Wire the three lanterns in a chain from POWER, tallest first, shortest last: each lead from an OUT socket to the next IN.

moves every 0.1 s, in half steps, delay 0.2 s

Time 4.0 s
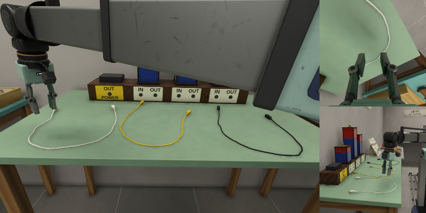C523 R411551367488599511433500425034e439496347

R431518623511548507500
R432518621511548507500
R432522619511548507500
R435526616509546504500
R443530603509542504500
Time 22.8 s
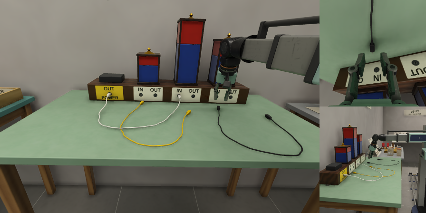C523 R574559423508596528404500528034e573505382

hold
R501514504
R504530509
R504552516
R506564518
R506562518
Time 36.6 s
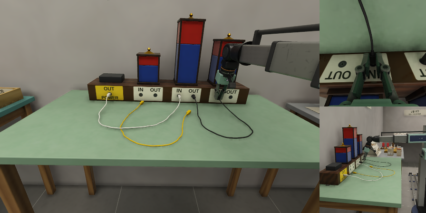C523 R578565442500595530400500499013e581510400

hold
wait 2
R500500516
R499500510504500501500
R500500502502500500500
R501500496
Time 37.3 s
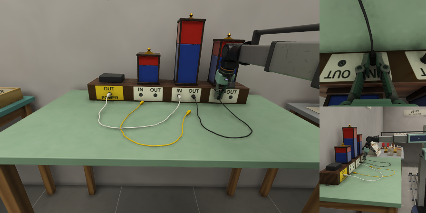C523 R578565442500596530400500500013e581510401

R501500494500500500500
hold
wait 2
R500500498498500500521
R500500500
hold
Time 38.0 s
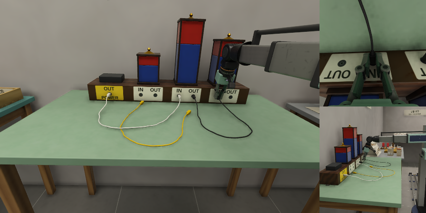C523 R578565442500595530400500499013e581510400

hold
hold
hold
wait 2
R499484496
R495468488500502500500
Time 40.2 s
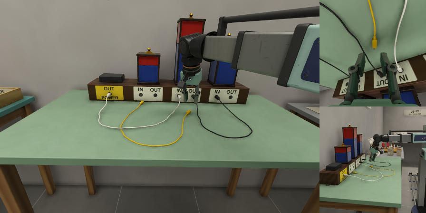C523 R534559409515596526413500550034e537505372

hold
hold
R501516504
R504532509
R507552514500502500500
R510564517
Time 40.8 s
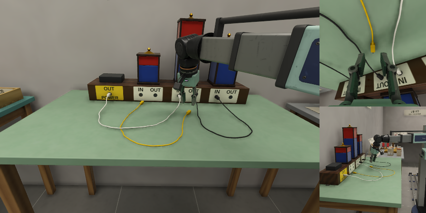C523 R533560409515596525414500551034e536507372

R510562517
R509552513
R506532508
hold
hold
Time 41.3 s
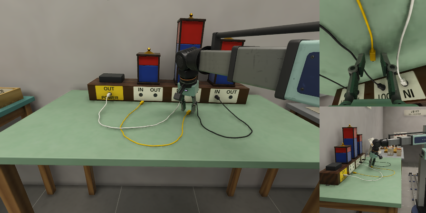C523 R535572412515596525414500551034e537516375

R500502500500500500466
hold
hold
hold
hold
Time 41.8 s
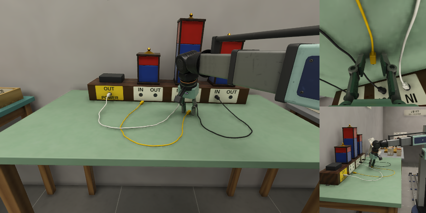C523 R535573412515596525414500551028e537517375

hold
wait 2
R503484503500498500500
R509466504500496500500
R525442508500490500500
R542428513500484500500
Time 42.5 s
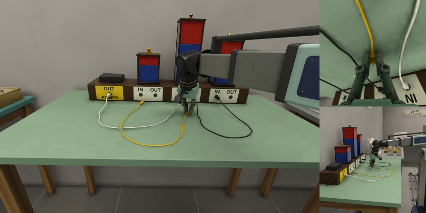C523 R536572412515596525414500551013e538515375

R567426519500478500500
R593438526500476500500
R612458529500474500500
R624476532500472500500
R628488533500472498500
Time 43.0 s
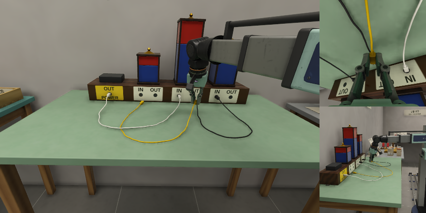C523 R545560415512596526409500542013e547506377

R630494533500472498500
R630498533500472498500
R630500533500472500500
R629504535500472500500
R626510539500474500500
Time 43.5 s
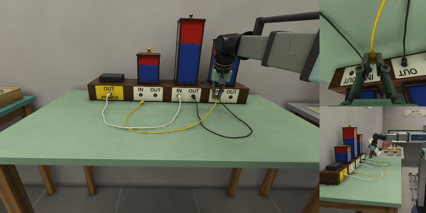C523 R572557422506596528402500522013e575503382

R612522545500474498500
R590534550500478498500
R559540550500482498500
R533538541500488500500
R514528526500492500500
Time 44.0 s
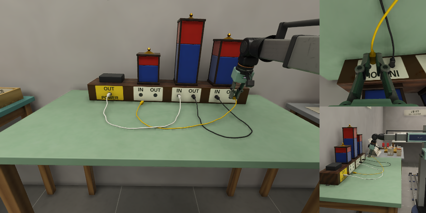C523 R595560431501596529400500504013e595507390

hold
hold
R500502502
hold
hold
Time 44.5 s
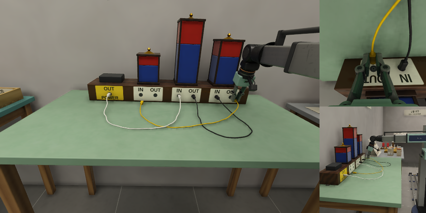C523 R598565435500596529400500499013e597510394

hold
R500500508
R500498516
R500498525
R499498527
R500500525
R498500522502500500500
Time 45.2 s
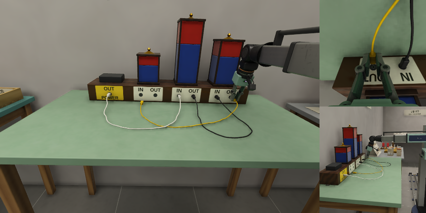C523 R597565438500596529400500499013e597510397

R499500520
R499500518
R499500520504500501500
R500500523
R499500527504500499500
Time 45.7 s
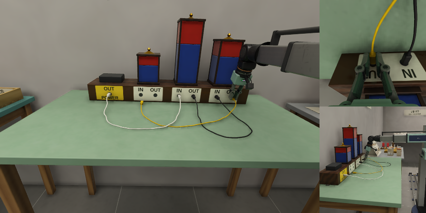C523 R597565441500596529400500499013e597510400

R500500525504500499500
R500500525
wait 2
R499500518
R499500510504500501500
R499500504502500500500
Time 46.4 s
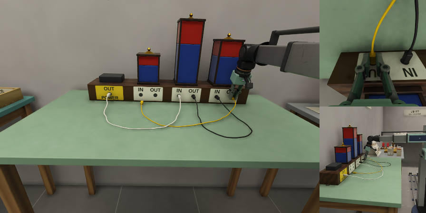C523 R597565442500596529400500500013e597510401

R500500498
R499500496500500500500
hold
hold
hold
R500500498500500500521
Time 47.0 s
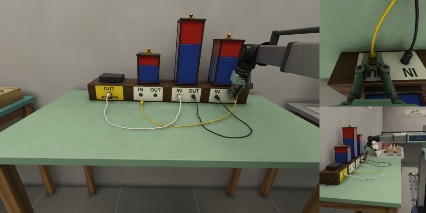C523 R597565442500596530400500500013e597510401

R500500500
hold
hold
hold
hold
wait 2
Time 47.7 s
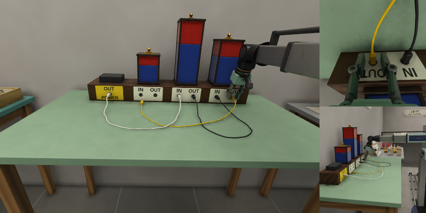C523 R597565442500596530400500500034e597510401

R497482495
R490464491
R463450484
R430448482
R397460484
R375474487
R364488490
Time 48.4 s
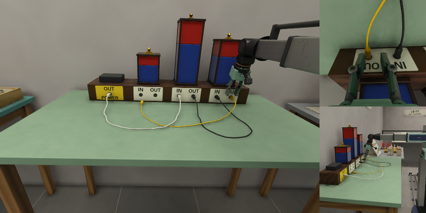C523 R593558440500596530400500500034e593504399

R357496492
R355498492
R355500494500498500500
R355500492
R355500492
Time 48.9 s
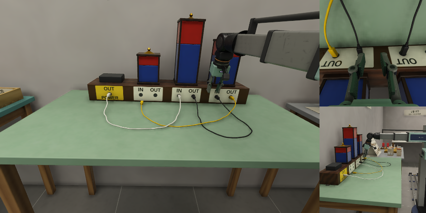C523 R563555438500596530400500500034e565501397

R355500492
R355500492
R355500494
R355500494
R355500494
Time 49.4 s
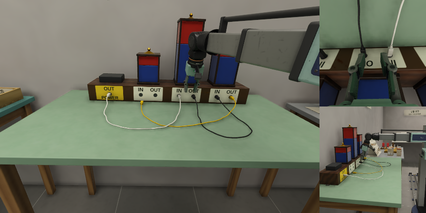C523 R535555437500596530400501499034e540501396

R355502492
R355502492500498502500
R355506492
R359510493
R368516493
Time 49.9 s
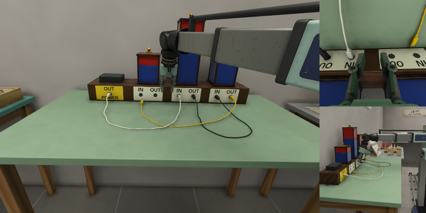C523 R509555436500596530400501499034e520501396

R388522492
R413522494
R445518496
hold
hold
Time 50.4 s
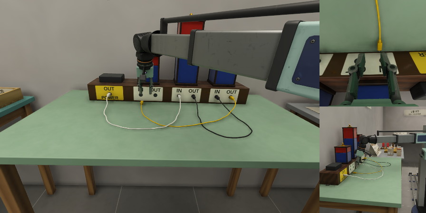C523 R483559434500596529400500498034e496505396

hold
hold
R499514504
R500530508
R498552514
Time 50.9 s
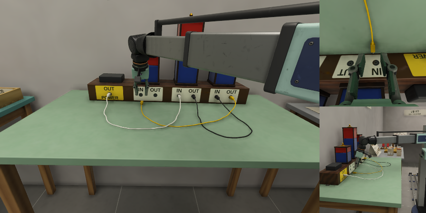C523 R480560434499596529400500498034e495506397

R499564518
R499562518
R500550516
R499534510
hold
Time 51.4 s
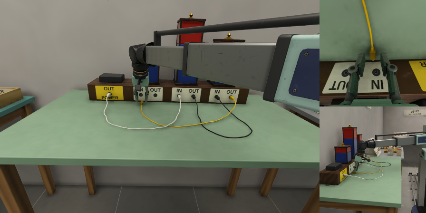C523 R480571437499596529400500498034e494515400

R500506502
R500502500500500500466
R500500500
hold
hold
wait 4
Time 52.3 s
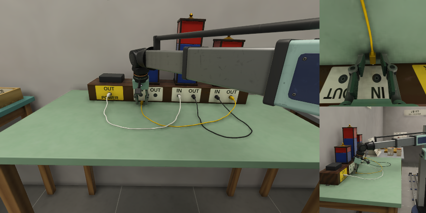C523 R480573438499596529400500498034e494517400

hold
hold
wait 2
R500490494
R499478487500502500500
R498462477
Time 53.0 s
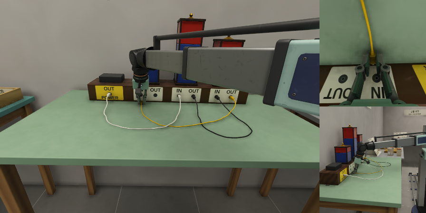C523 R480573438499596529400500498013e494517400

R495452472
R492460482
R489474495500502500500
R491488504
hold
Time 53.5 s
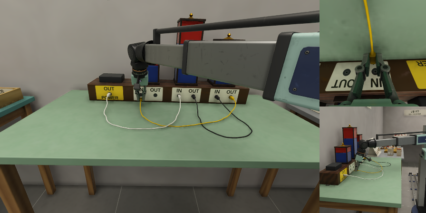C523 R479566434500596529400500499013e493510397

hold
hold
hold
R500500508
R498500516
R498500522
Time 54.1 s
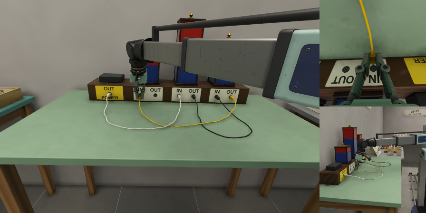C523 R478565435500596529400500500013e493510397

R500500525
R500500523
R501500521
R499500520
R499500518502500499500
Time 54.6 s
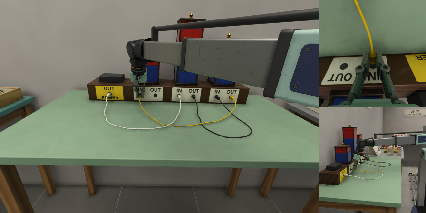C523 R478565439500596529400500500013e492510402

R499500520
R498500522504500501500
R500500525
R499500527506498501500
R498500522
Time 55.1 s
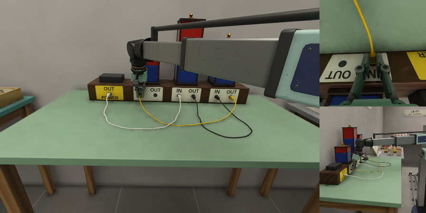C523 R478565442500596529400500500013e492510404

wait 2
R498500516504500499500
R498500508
R498500501502500500500
R499500496
R499500496500500500500
hold
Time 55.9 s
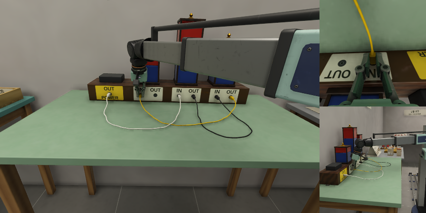C523 R478565442500596529400500500013e492510404

hold
hold
R500500498500500500521
R500500500
hold
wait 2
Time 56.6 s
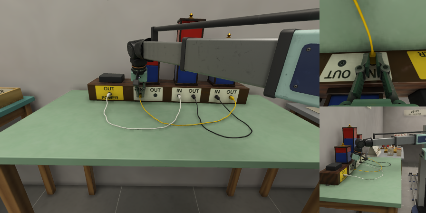C523 R478565442500595530400500500024e492510404

hold
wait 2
R499484496
R501464488
R501436471
R501416455
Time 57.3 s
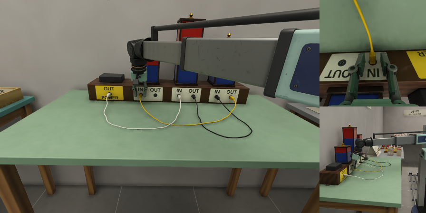C523 R478563441500595530400500500034e492508403

R500410436
R500412426
R500428426
R499446438
R500468459
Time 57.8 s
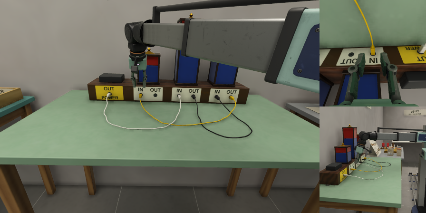C523 R478546429500595530400500500034e493494392

hold
hold
hold
hold
hold
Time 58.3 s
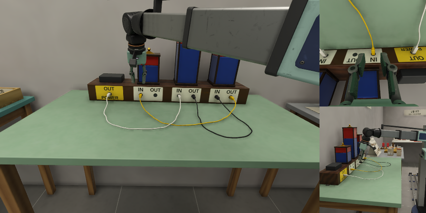C523 R478542424500595530400500500034e493490387

hold
hold
hold
hold
hold
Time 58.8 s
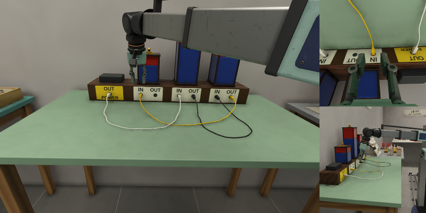C523 R478542424500595530400500500034e493490387

hold
hold
hold
hold
hold
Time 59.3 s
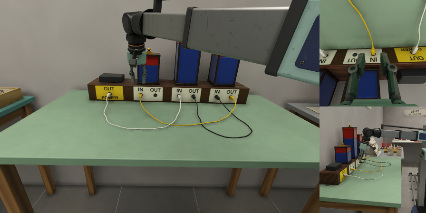C523 R478542424500595530400500500034e493490387

done
